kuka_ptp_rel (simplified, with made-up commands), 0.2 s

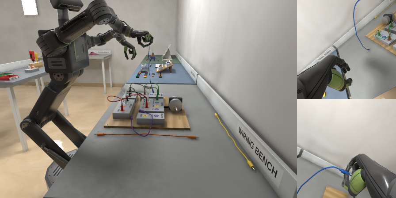R joints 118 7 -102 103 47 -82 108, 534 78 341, 51 11 -85, 86 -7 51, 0, tips 17 35 106, 19 56 108, 6 45 63, -10 43 56, -22 42 51. L joints 96 89 -78 139 76 -78 51, 364 313 237, 0 0 -100, -100 1 0, 22, tips 15 -29 124, 23 -65 125, 6 -65 125, -10 -40 66, -22 -39 59. Torso joints 414. Base. Camera 608 -1152 407, -6 94 -33, 100 7 0

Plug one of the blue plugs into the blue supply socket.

R: PTP_REL {A1 -2.90, A2 2.72, A3 0.99, A4 0.23, A5 0.73, A6 3.09, A7 0.30}
R: GRIP(0.0)
L: PTP_REL {A1 0.20, A2 -3.56, A3 0.73, A4 -2.37, A5 1.90, A6 0.62, A7 0.95}
L: GRIP(22.2)
